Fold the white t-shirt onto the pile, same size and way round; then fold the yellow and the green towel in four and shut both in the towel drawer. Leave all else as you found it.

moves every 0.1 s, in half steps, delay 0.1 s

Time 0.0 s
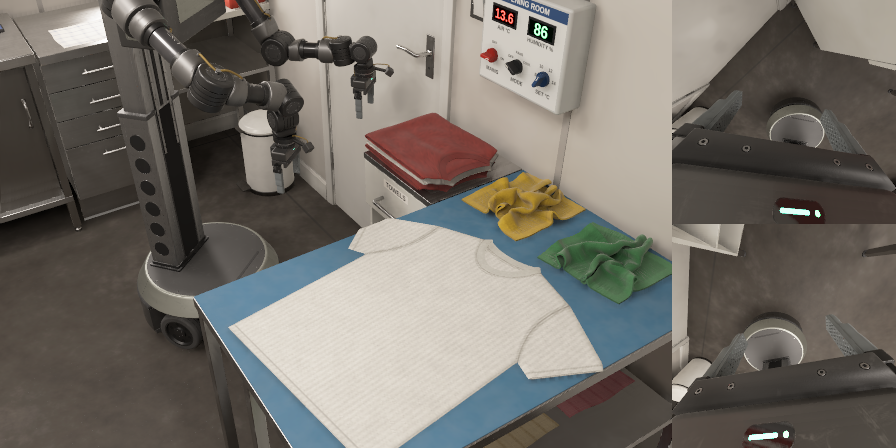C535 R449789717500600500465500407110e408693681 L511779814500600500465500406110e439731843

hold
L501496502500506496500
L501490506499516487496
L503486510499522482500
L503484510498522480494
L503482510498522480500
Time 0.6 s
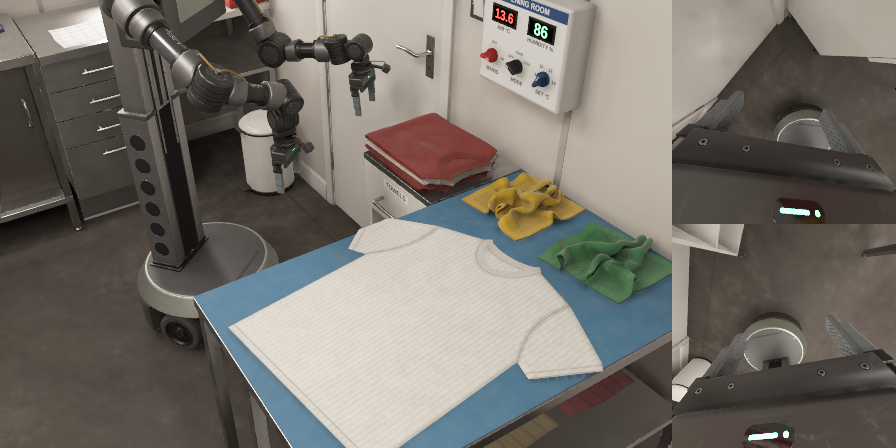C535 R449789717500600500464500407110e408693681 L512776816511599498453504412104e435734846

L502482508498524480500
L503482510498524480500
L503484510499524482497
L503482510499524482500
L503482510498522480500
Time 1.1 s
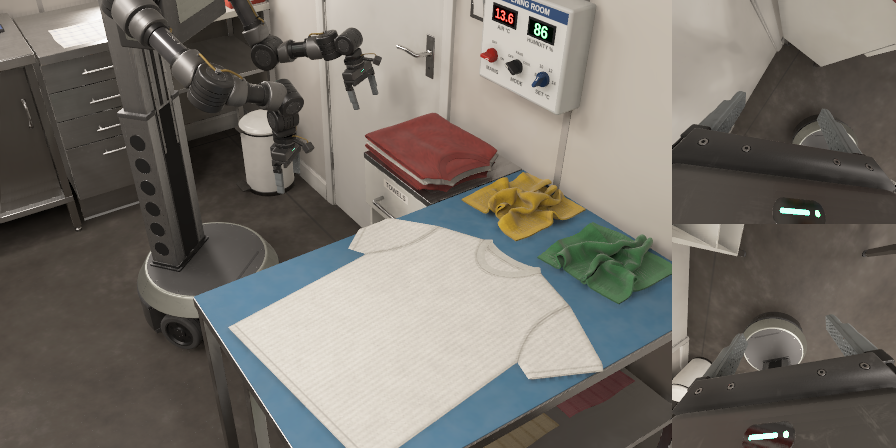C535 R449789717500600500464500407110e408693681 L512772818525596493437511423101e429737849

L503482510498522480500
L502482508498524480496
L502482508503524482500
L502480511509524483500
L502480515511526484500
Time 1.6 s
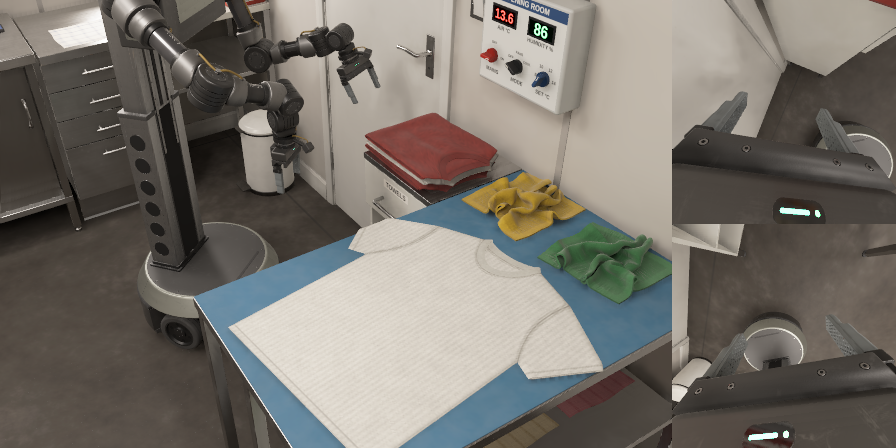C535 R449789717500600500464500407110e408693681 L513767821541590486424525440097e422741852

L504482514512526486496
L503482512514526485500
L501480513514526485500
L501480513514526485500
L503478512511526484496
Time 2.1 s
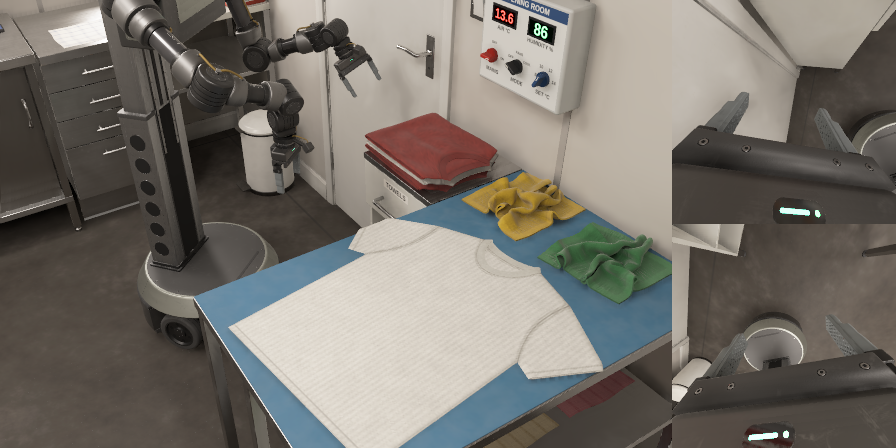C535 R449789717500600500464500407110e408693681 L514762824549586486417541461093e420741856

L503480512511526484500
L501480513514526485500
L501478513514524485500
L502478515512524486495
L502478515512526486500
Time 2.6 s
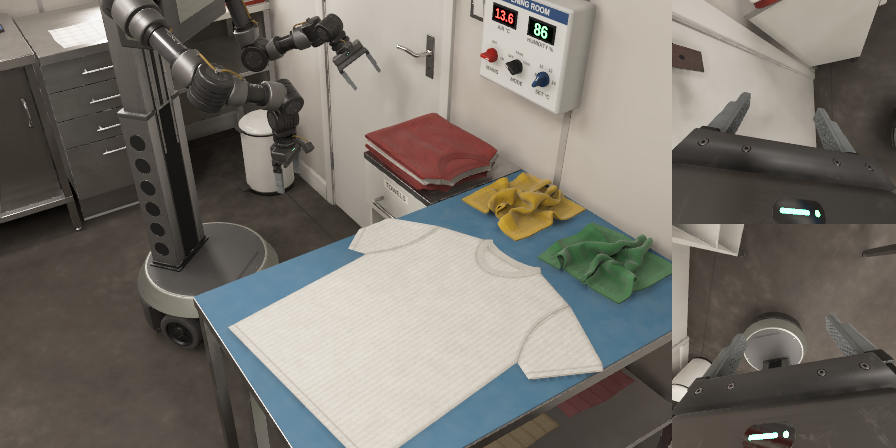C535 R449789717500600500464500407110e408693681 L514756828558580483419557490084e417742858

L501478513513526483500
L502476511513526483500
L504478514514526485496
L504476514512526486500
L502476515514526485500
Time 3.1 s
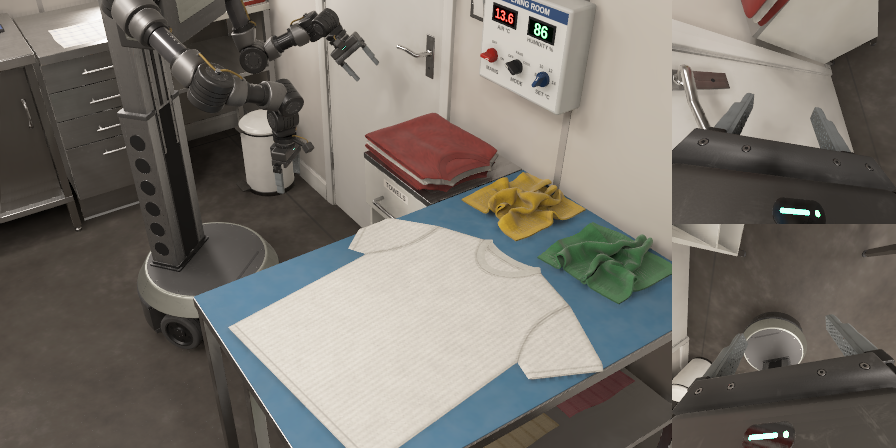C535 R449788717500600500464500407110e408693681 L515750832564573477429568516080e416742851

L500484507510518489500
L500492504504508495500
hold
L500500500500500500500
hold
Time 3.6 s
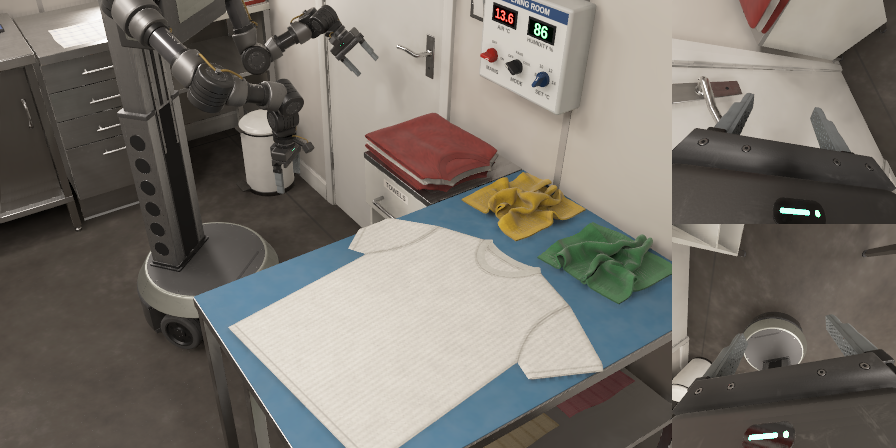C535 R449789717500600500464500407110e408693681 L515748832566571475434571525080e418741846

hold
hold
R502498503500498500500
R505498509501496497500
R513496518503490493500e496508500
R520494525505486490500e492514502
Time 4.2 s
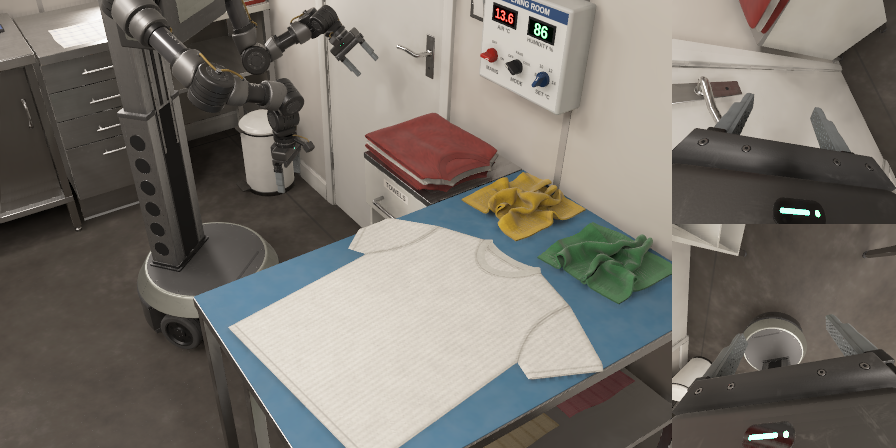C535 R450788718501600501467501406110e408693682 L515748832566571475434571525080e418741846

R526490531506482487500e493516504
R530486538505476485500e492518507
R539482544506472482500e492520507
R545476548505470478500e489524509
R550470547505470474500e486526508
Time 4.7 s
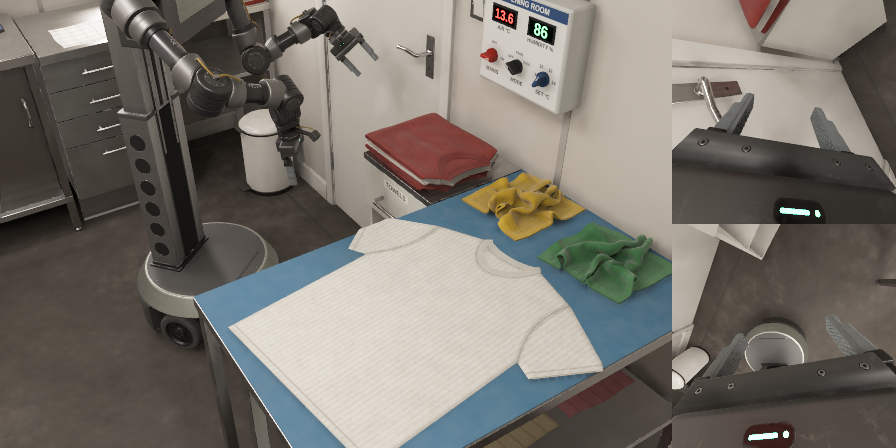C535 R459785728514599507488509401110e406698684 L515748832566571475434571525080e418741846

R553462545503468470500e484528508
R558454542499466468500e483532510 L498500501
R562448533495468465500e479536512
R563442523492470463500e475538513
R562436509487472463500e472538512
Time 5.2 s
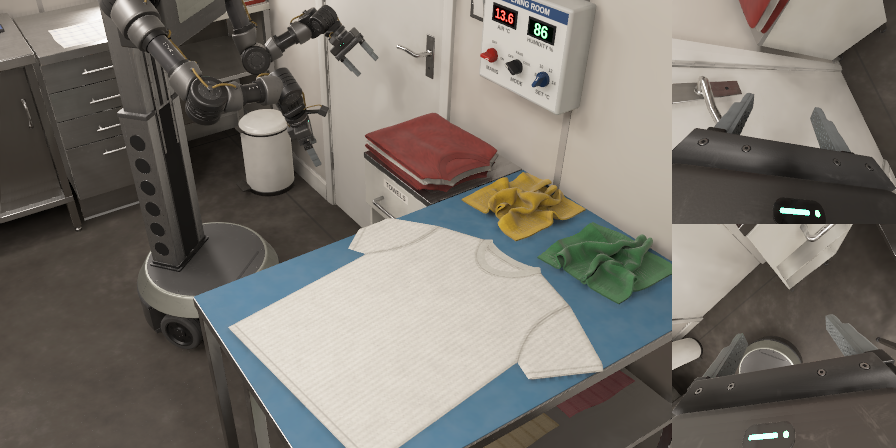C535 R474773738538592514519507402110e401707687 L515748833566571475434571525080e418741846

R557430494483474464500e471538513
R553428475477478465500e468540512
R546428456472482465500e463540513
R536430436468486470500e462540514
R528434418462492476500e461540517
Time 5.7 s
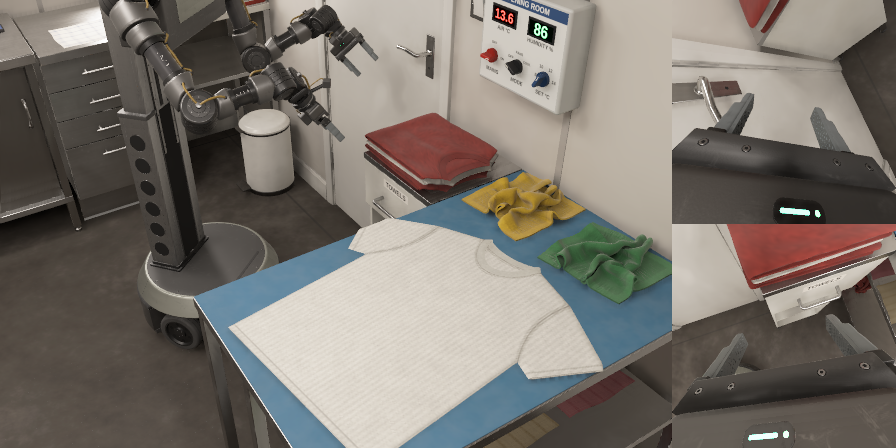C535 R488754733562578508538479410110e393717690 L515748833566571475434571525080e418741846

R519440407461494482500e463538520
R510448405461496489500e471534525
R509458406460496496500e483530529
R506470413464496503500e493526535
R502482419468494510500e499522538
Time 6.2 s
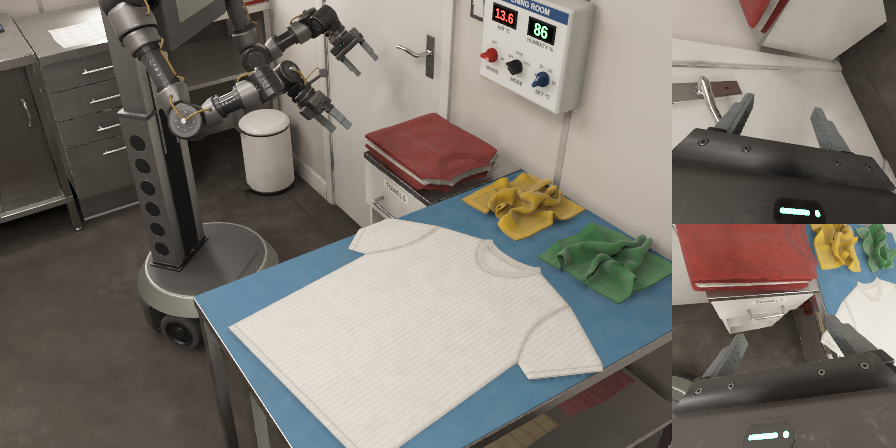C535 R492741708570570486539446425110e387725697 L515748833566571475434571525080e418741846

R494494424472494515500e500520539
R483506429474492518500e500520539
R474516434478490522500e499518538
R466526439482490525500e498516536
R462534448487488524500e498514532
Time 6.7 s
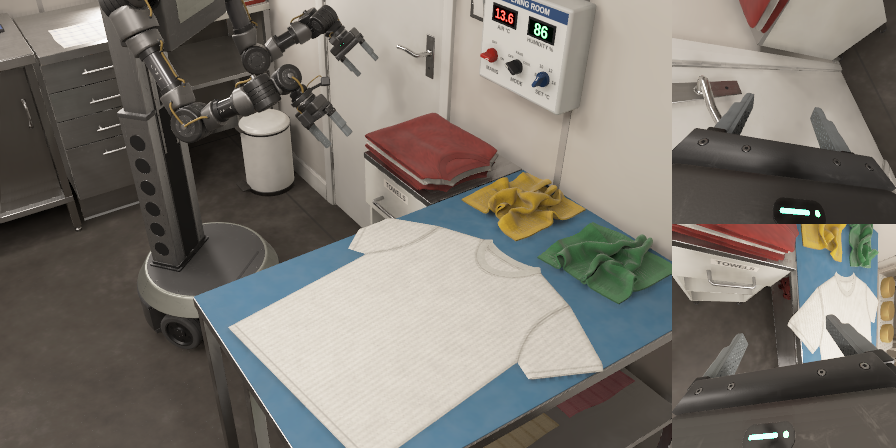C535 R487742689559576475554439442110e388730709 L515748833566571475434571525080e418741847

R457540456490486527500e498514532
R452544463495486526500e498512532
R450546472498484524500e496512533
R450548479500484523500e494512529
R452546487502484522500e494510525
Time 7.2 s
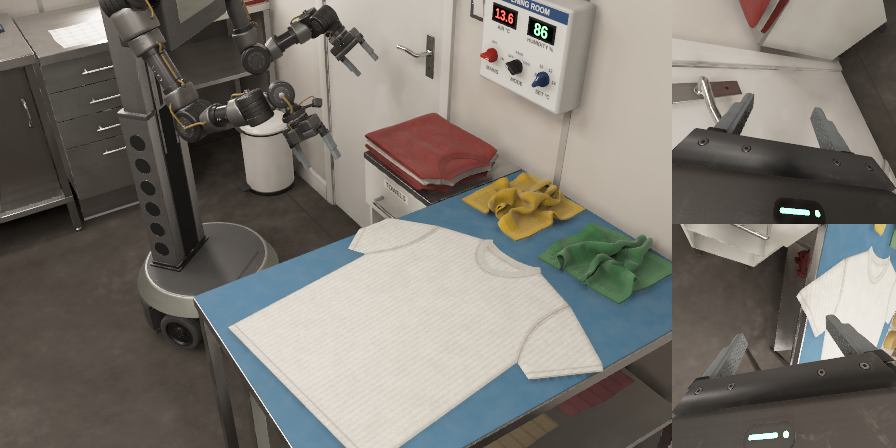C535 R476752679546586477572449453110e387733716 L515748833566571475434571525080e418741846

R455542492502484520500
R459538494503486517500
R462536499504488514500
R468530501504490511500
R473524502505490509500e495506515
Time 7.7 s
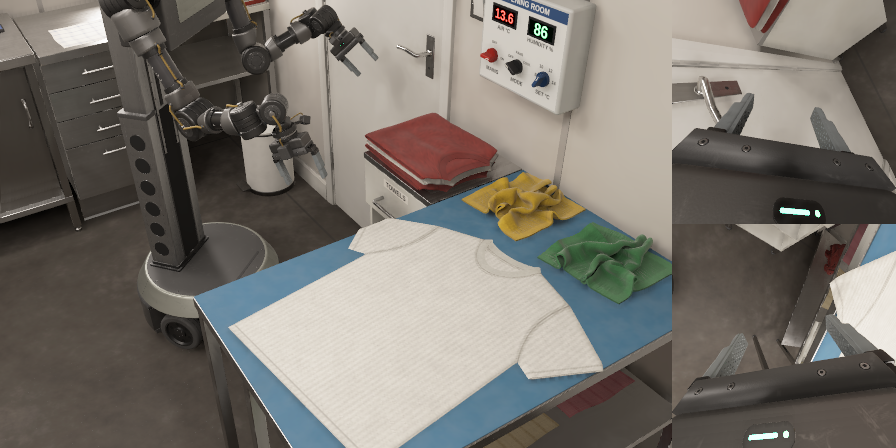C535 R464764677532593485586464463110e386735723 L515748833566571475434571525080e417741847

R482516501504492507500e496506512
R489510502e498504504
R496504500
hold
hold
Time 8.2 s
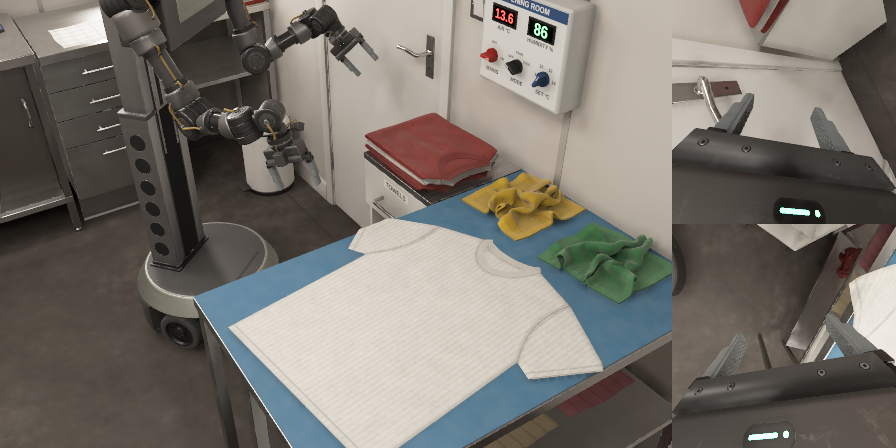C535 R461767677529595489589469466110e386736724 L515748833566571475434571525080e418741846

hold
B501500496
B503500487
R500500500 B507500475
R498502497 L501500494 B510500462
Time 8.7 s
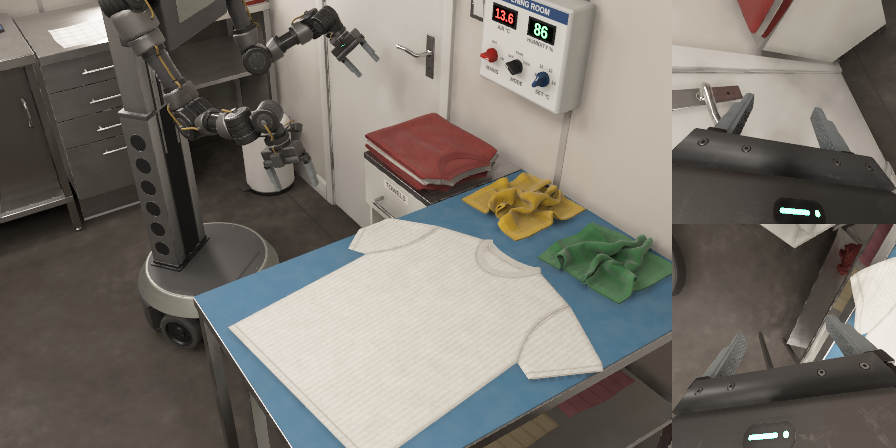C535 R457767673529595488587469463110e384736723 L517748826565571472435571527080e420741843

B512499451
R498502497 B515499442
B517499436
L499500498 B519499429
L500500497 B519499426
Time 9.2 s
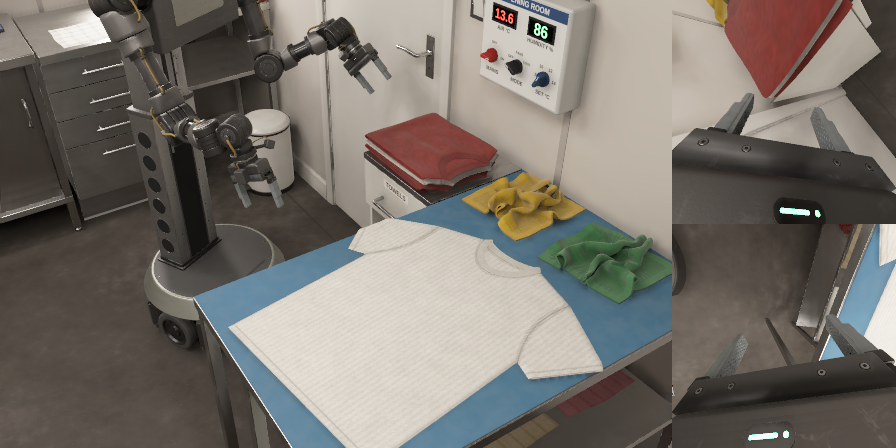C535 R431767648525595481576469444110e371736714 L525748784557571458443571542080e435741824

B519499426
R498500499 B519499427
B519499429
B517499434
B515499441
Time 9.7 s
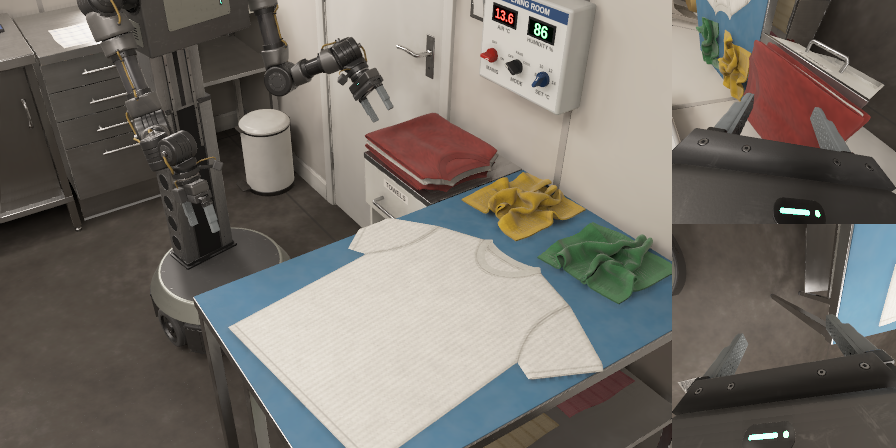C535 R393767628519595475558469425110e355736708 L521748732544571444456571556080e445741796

B512499452
R501498503 B510499462
L500498504 B507499474
R503498503 L502500505 B504500487
R504498501 L502500505 B503500497
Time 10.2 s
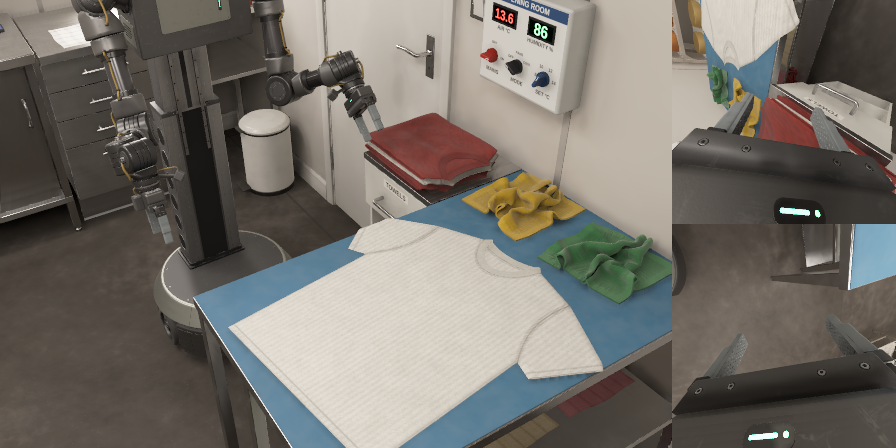C535 R374767622516595473548469418110e346736706 L514748710536571439464571561080e447741782

B506500501
B513500501
B521500502
B529500503
B536500503
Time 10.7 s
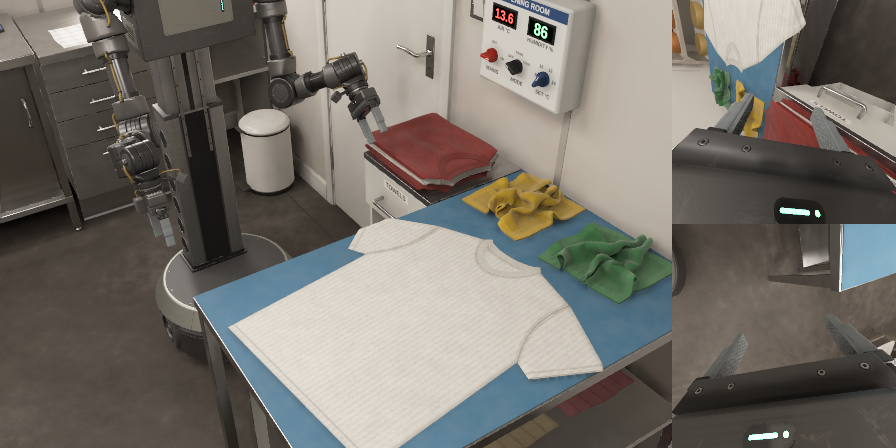C535 R380767615516595473548468418110e351736698 L519747703536571439464571561080e451741774

B542500503
B547500504
B552500505
B558500504
B561500504
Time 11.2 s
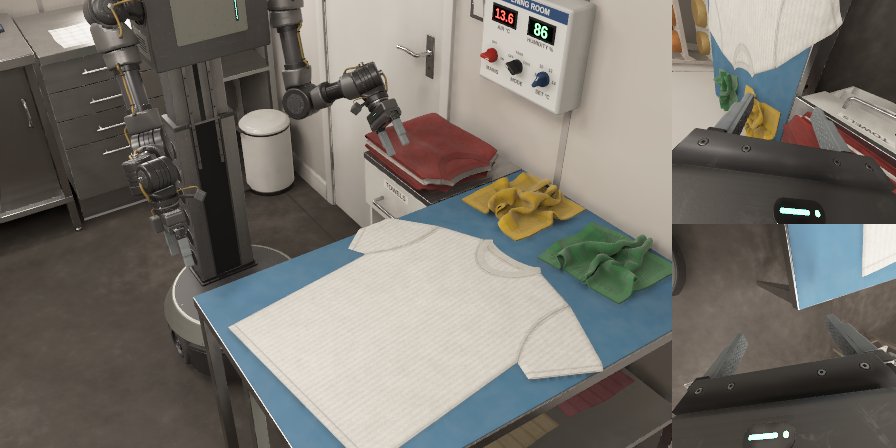C535 R396767592517595473549468419110e366736675 L534748682537571440463571560080e465741752

L501502496 B565500505
B568500505
B570500505
B571500505
B570500505
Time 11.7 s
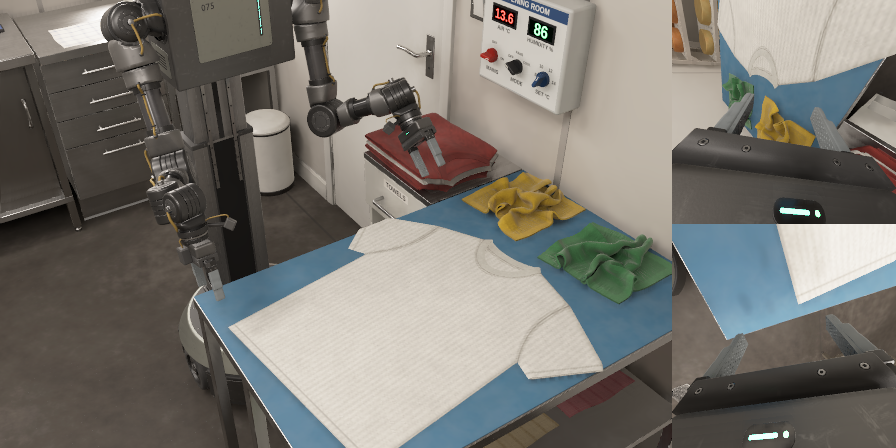C535 R416767563517595474550469420110e383736649 L553748655538571440462571560080e482741728

B570500505
B569500506
B567500505
B565500505
B561500505
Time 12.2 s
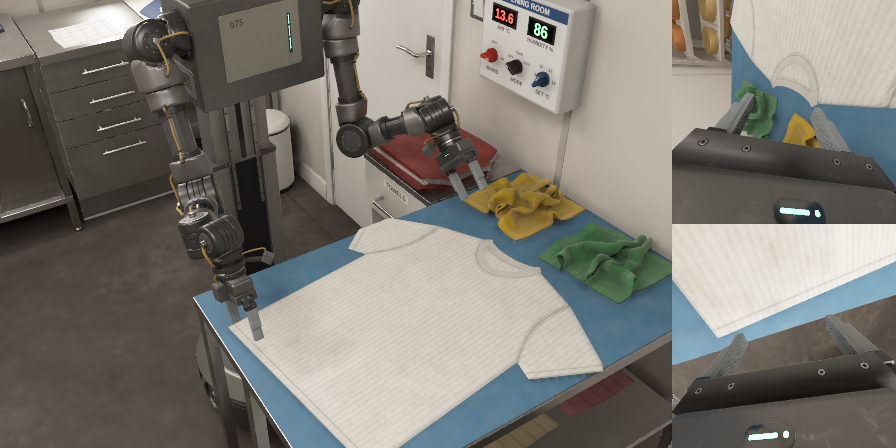C535 R442767528517595474552469420110e409736611 L577748623539571441461571559080e506741691

B557500504
B553500504
B547500504
B541500503
B535500502
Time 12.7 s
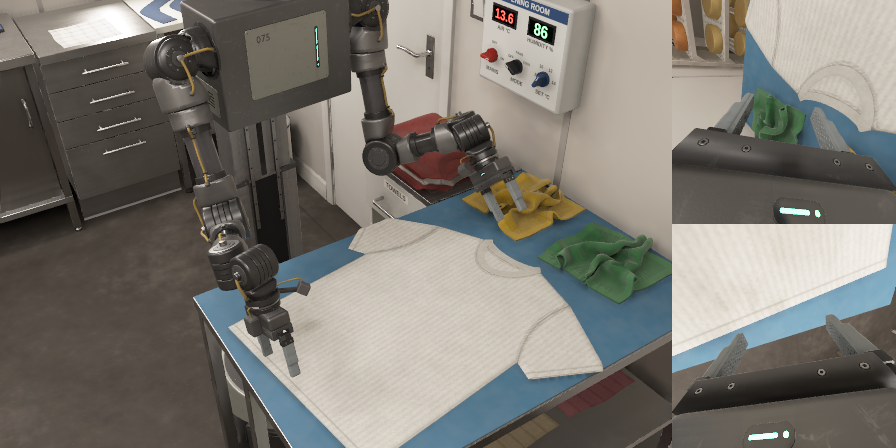C535 R460767505518595474553469421110e426736588 L594748602540571442460571559080e522741669

B528500502
B521500502
B514500501
B507500500
hold
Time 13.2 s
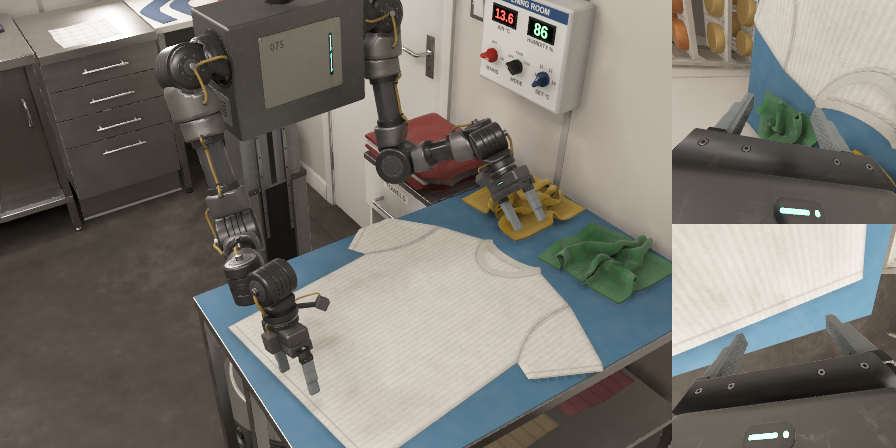C535 R467767497518595474554469422110e433736579 L601748594540571442460571558080e528741661

hold
hold
hold
hold
hold
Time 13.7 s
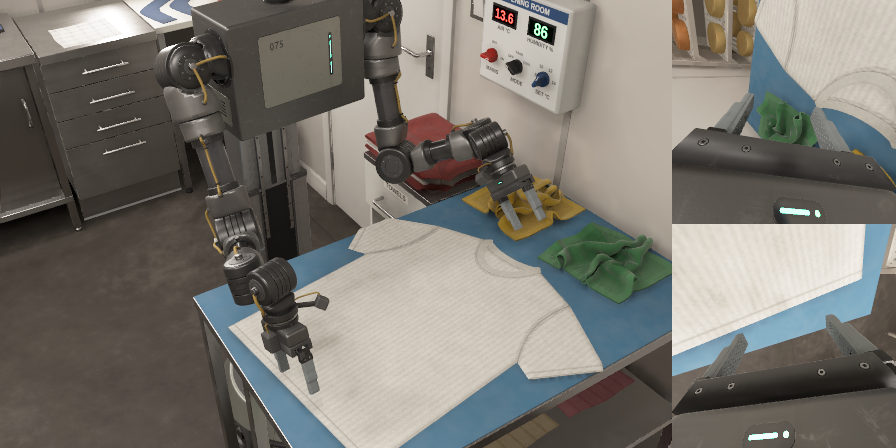C535 R467767497518595474554469422110e432736579 L600748594540571442460571558080e528741661

hold
hold
hold
hold
R512504492504498502496 L508516488506498505500
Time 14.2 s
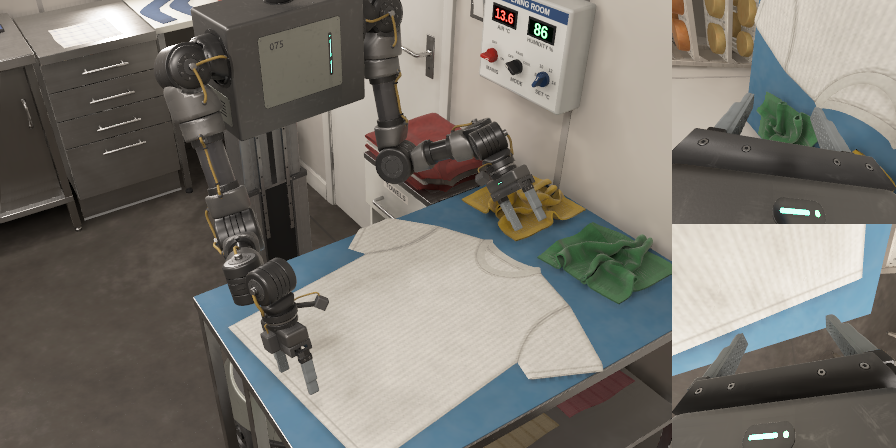C535 R467767497518595474553469422110e432736579 L600748594540571442460571558080e528741661

R525508483506498505493 L512534477513498510500
R530510478506498505500 L514542473518498513500
R529512480506498505491 L516542474518498513500
R528512482506496505500 L512538477517498512500
R525510483506496505497 L512536479517496512500
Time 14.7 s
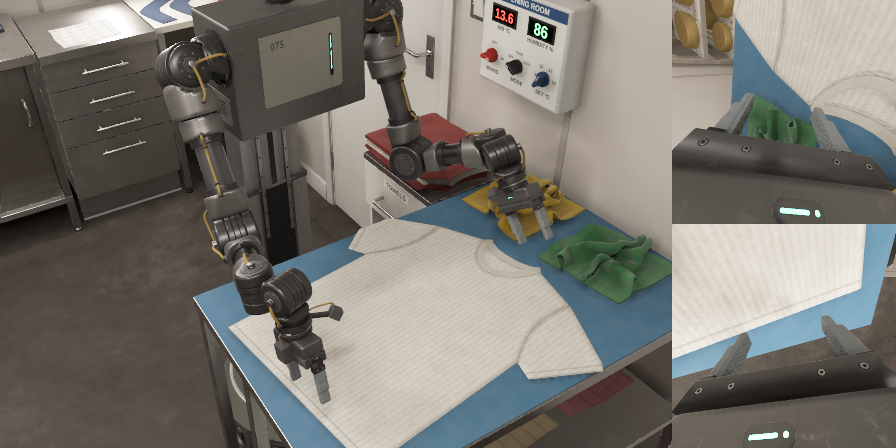C535 R474770492514597480557476421099e433731569 L604758588533582454452557567080e540739662

R524510485506496505500 L511534481517496512500
R522510486506498505496 L510534483517498512500
R522512486506498505500 L509534484516498514500
R521512488507496503496 L507532485518496514500
R518512489507496503500 L506530487518496513500
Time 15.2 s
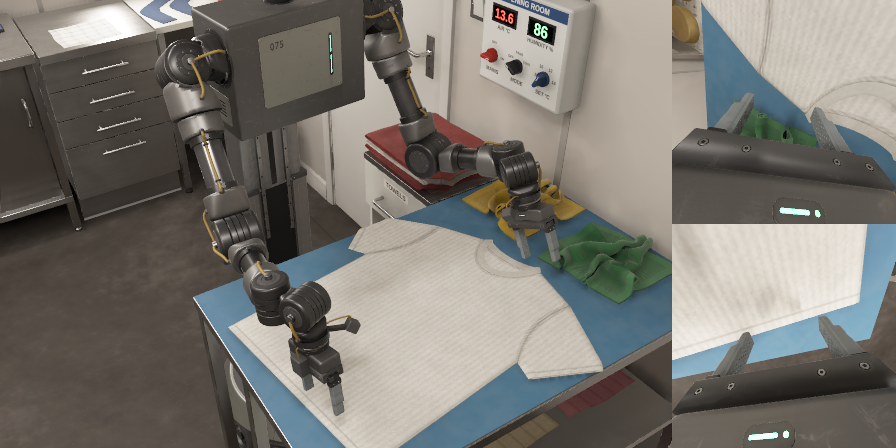C535 R479773489510599486560483421088e435726562 L606766584525591467445542572080e547735658

R516512490506498505500 L505528489517498512500
R515512491506498505500 L504526491515500511500
R512512492506498505497 L504526491513500510500
R512512492505500504500 L503526493513500510500
R512512492505500504500 L503524493513500510500
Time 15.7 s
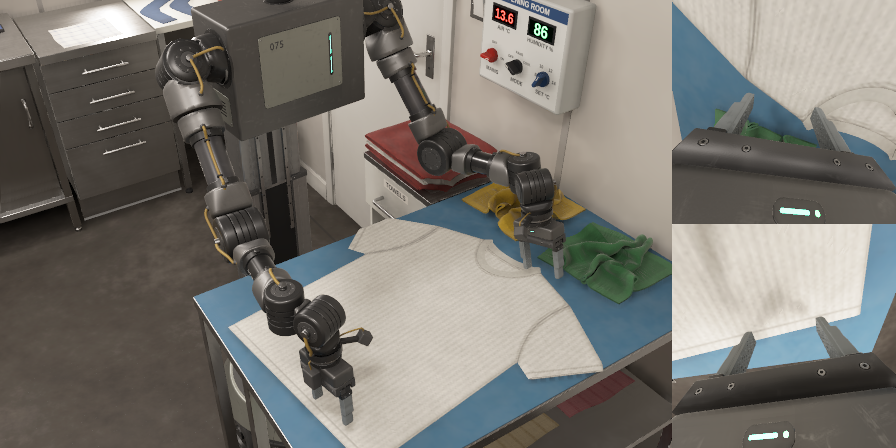C535 R483777486505600493562491422085e439717553 L607775581514597482440523577080e556728650

R512514492505500502500 L503522493513500510500
R511514494505500502497 L502522495513500510500
R510514493505500504500 L502522496513500510500
R509514495505500504500 L501520498513500510500
R506516496505500504500 L501518498513500510500
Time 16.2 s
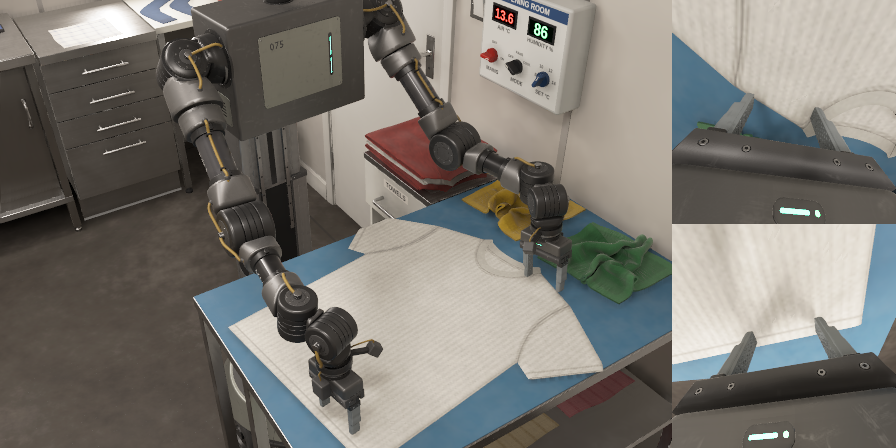C535 R486780484502600498562497422082e442710548 L608780580506600493439509578080e562722645

R505516498505500504500 L500516500513500510500
L500508500508500506500
L499502502
hold
hold
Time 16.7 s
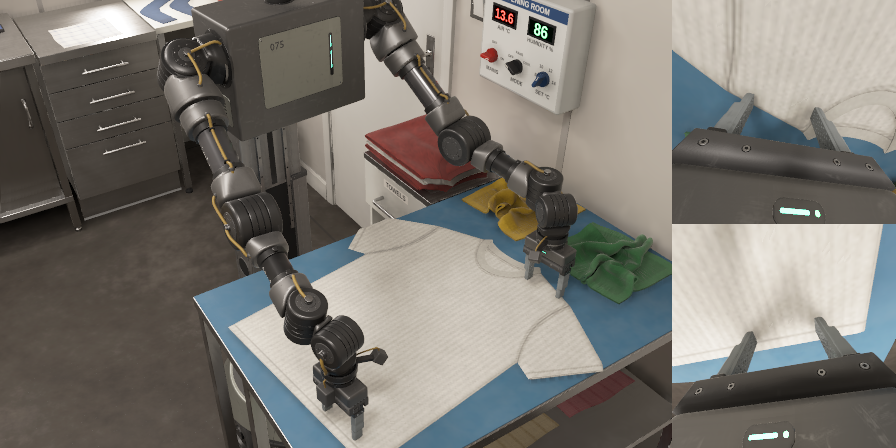C535 R487783484500600500562500421082e446702544 L608783580500600500438500579080e566715640

hold
R500502500 L500502500
R500506500 L500504500
R500506500 L500506500
R500506500 L500506500
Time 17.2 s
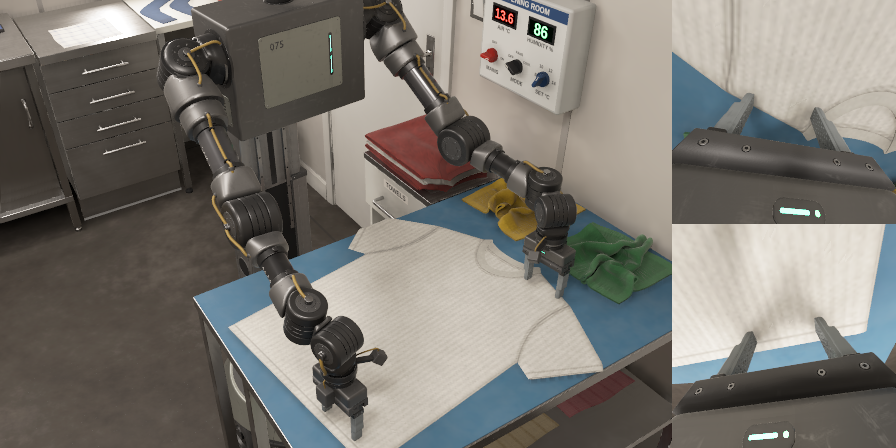C535 R487784484500600500562500421082e446702544 L608784580500600500438500579080e566715640

R499506502 L500506500
R500506500500500500497 L500506500
R500506500500500500496 L500506500
R499506502500500500509 L500506500
L500508500
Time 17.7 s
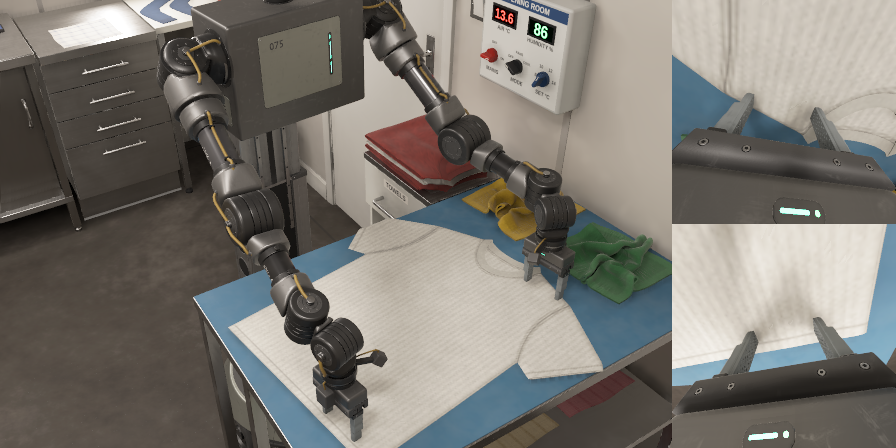C535 R487784484500600500562500421078e447700543 L608784580500600500438500579080e566715640

hold
R500508500 L500506500
hold
R500508500500500500492 L500506500500500500490
L500506500500500500490
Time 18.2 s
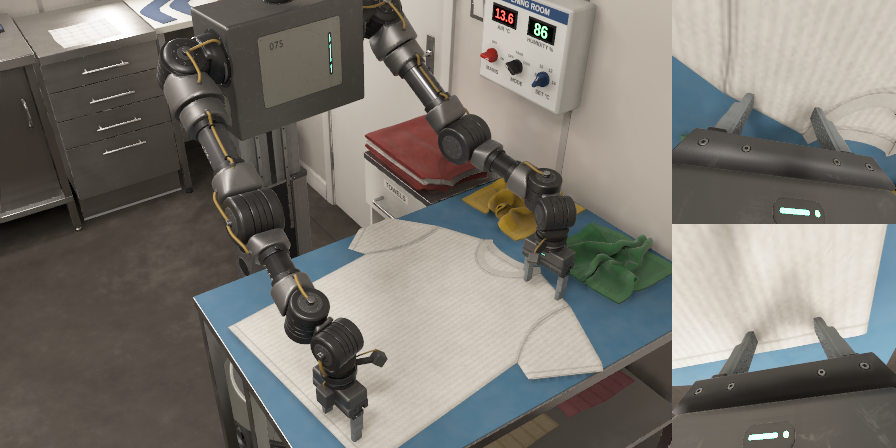C535 R487784484500600500562500421080e447700543 L608785580500600500438500579080e566715640

R499506502 L500508500500500500490
hold
R500508500 L501506498500500500503
hold
R500508500500500500493 L501506498500500500494
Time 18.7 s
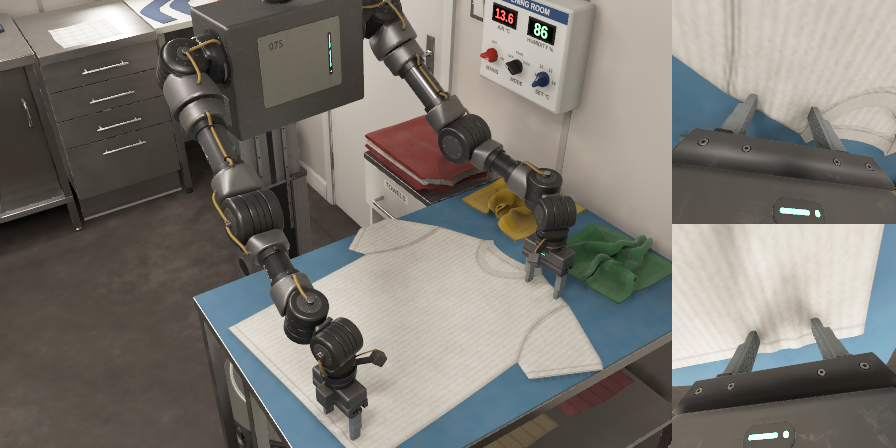C535 R487784484500600500562500421072e447700543 L608785580500600500438500579073e567714639

hold
hold
hold
L500508500
R500506500
R500508500500500500493 L500506500500500500492
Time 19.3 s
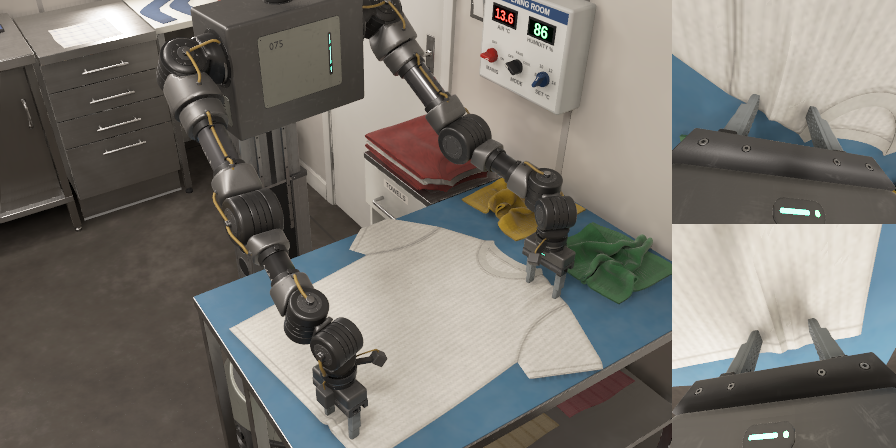C535 R487784484500600500562500421066e447700543 L608785580500600500438500578066e567714639

hold
R500508500500500500490
L501508498
R500506500500500500503 L501508498500500500493
hold
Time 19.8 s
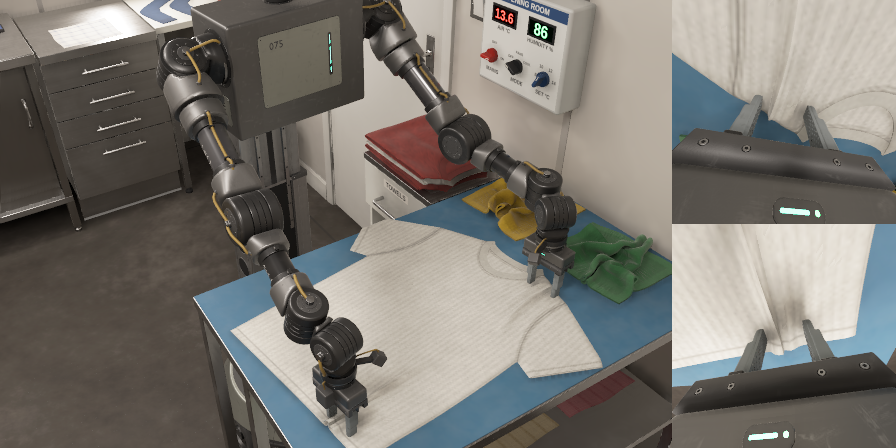C535 R487784484500600500562500421051e447700543 L608785580500600500438500578053e567714639

R500508500
L501506498
R500508500502500501490 L500506500501500498493
R500508500502500501490
hold
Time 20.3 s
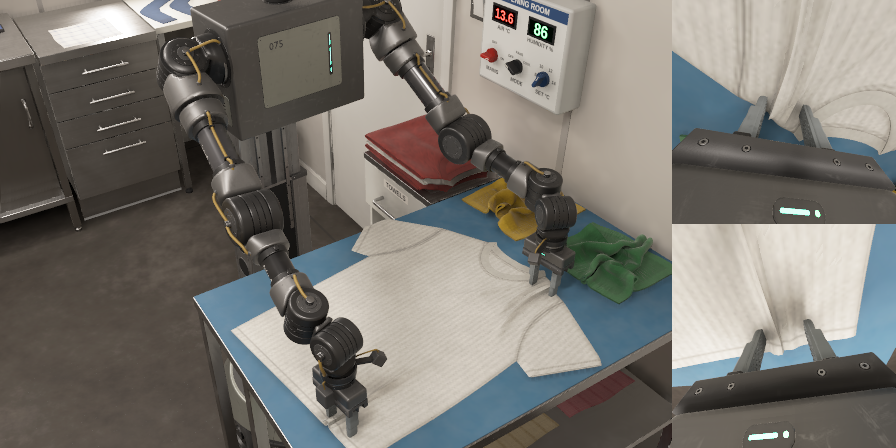C535 R487784484500600500562500421046e448699542 L608785580500600500438500578045e566715640

R499508502500500500503
R499508502500500500495 L501508498500500500493
hold
hold
L503506499
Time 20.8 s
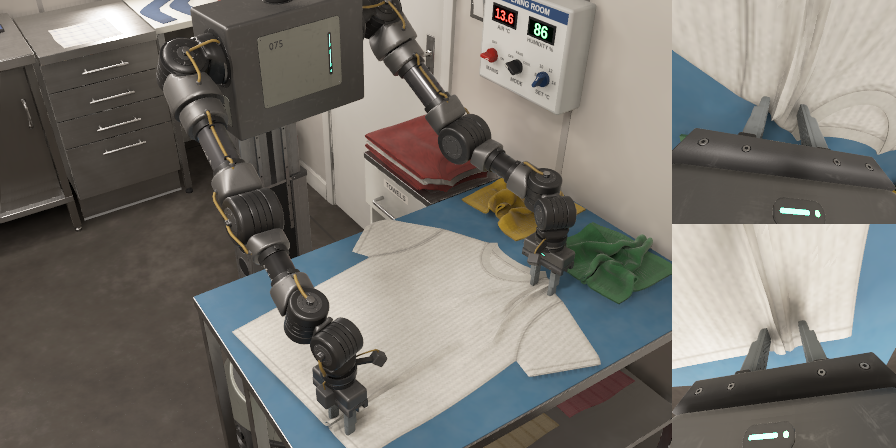C535 R487784484500600500562500421040e447700543 L608785580500600500438500578039e566714639

R500508500500500500490 L503506499500500500492
R500508500500500500490
R497508501500500500503 L500506500
hold
R497508501502500501490 L500508500500500500493
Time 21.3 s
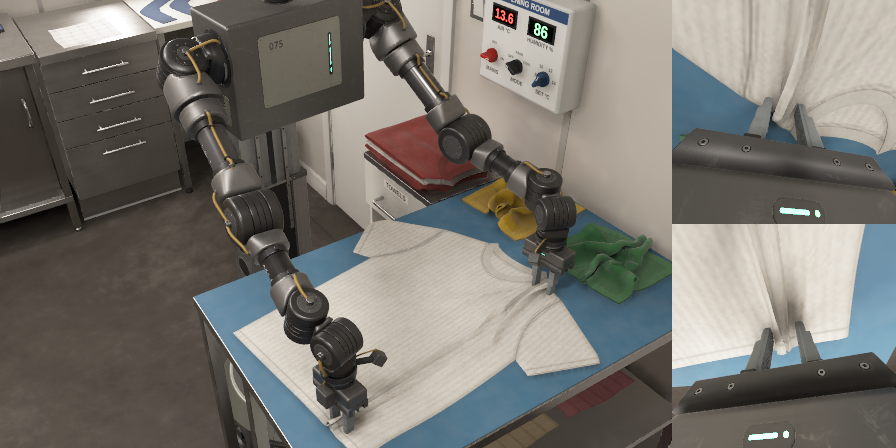C535 R487784484501600500562499421033e447701543 L608785580500600500438500578032e566715639

R497508501501500503490
R500508500499500502490
L501506498
R499508502502500501503
hold
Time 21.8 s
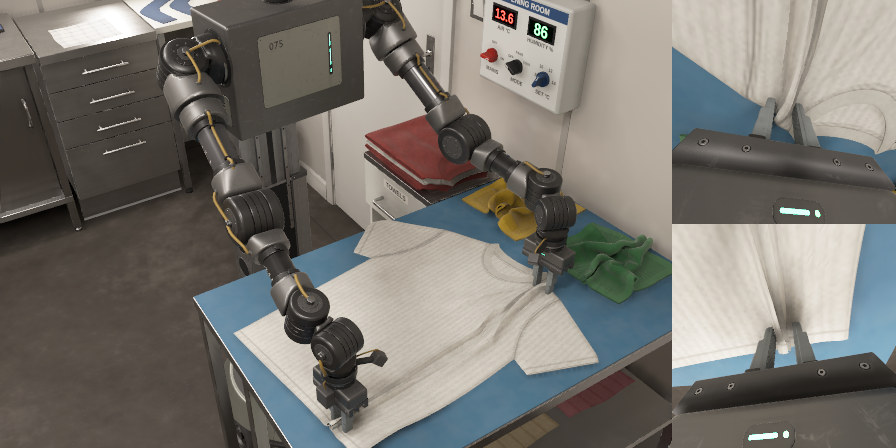C535 R487784484500600499562500421027e448699543 L608785580500600500438500578025e567714639

R499508502500500500490 L501506498500500500493
R499508502500500500490
R499508502500500500490
hold
R498508499502500501503
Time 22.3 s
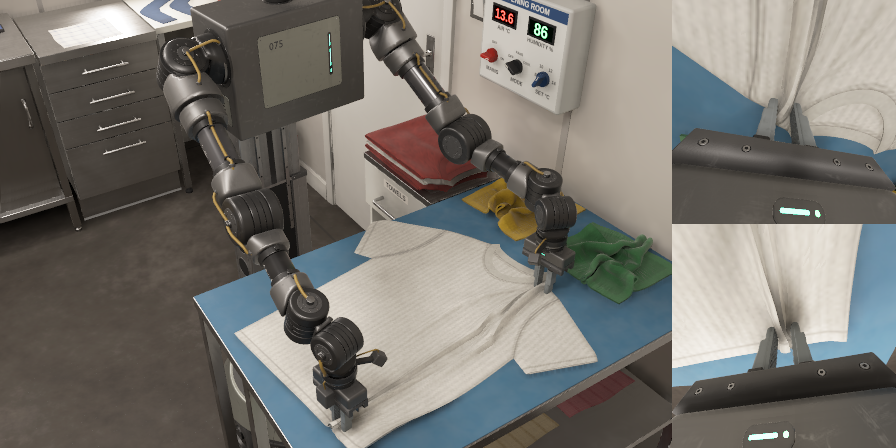C535 R487784484500600499562499421017e447701543 L608784580500600500438500578019e567714639

L500508500
R499508502500500500490 L500508500500500500492
R499508502500500500490
R500508500500500500490 L500506500
R500508500
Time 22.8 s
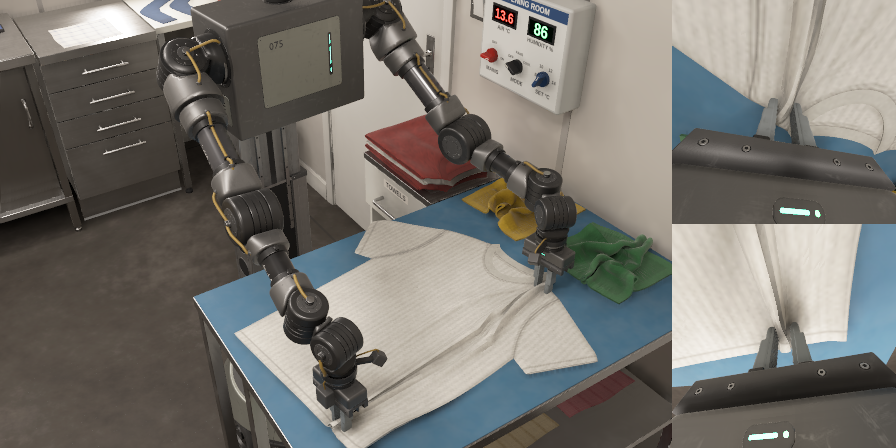C535 R487784484500600500562500421011e447700543 L608784580500600500438500578012e566715640

hold
hold
R497508501502500501497 L501508498500500500496
R499508502502500501504
R499508502500500500507
